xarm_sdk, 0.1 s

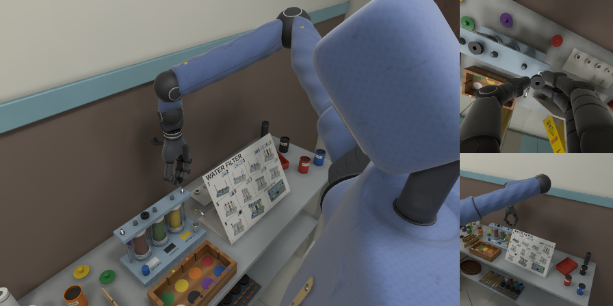R 651 -387 1116, 0 0 -100, 7 -100 0, 19, tips 0 -22 176, 15 19 178, -15 20 178. Base. Camera 148 288 1822, 33 -74 -58, -91 -42 2
arm.set_servo_cartesian([651.4, -387.5, 1116.2, -179.9, 0.3, 3.8])
arm.set_gripper_position(106)
arm.move_thumb(0.0, -22.1, 175.9)
arm.move_index(15.2, 19.0, 177.7)
arm.move_middle(-15.2, 20.0, 178.4)
base.move(0.0, 0.0, 0.0)

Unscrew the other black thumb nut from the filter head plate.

arm.set_servo_cartesian([656.8, -373.2, 1119.7, -180.3, 0.4, -17.7])
arm.set_gripper_position(21)
arm.move_thumb(0.0, -19.7, 175.0)
arm.move_index(15.2, 16.7, 177.5)
arm.move_middle(-15.2, 17.7, 177.8)
base.move(0.0, -0.1, 0.0)
